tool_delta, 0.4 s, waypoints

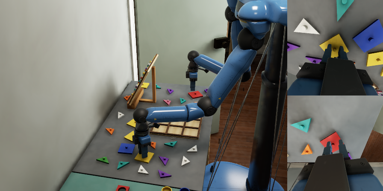R 280 1007 1910, 0 100 1, 6 -1 100, 25. L -47 1031 1275, 0 100 0, -41 0 91, 25. Base. Camera 1858, -2 48 88, 100 4 0

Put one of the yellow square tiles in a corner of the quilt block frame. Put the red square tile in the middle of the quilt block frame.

R485488515501500502500 L500500506500500500500 B500500500
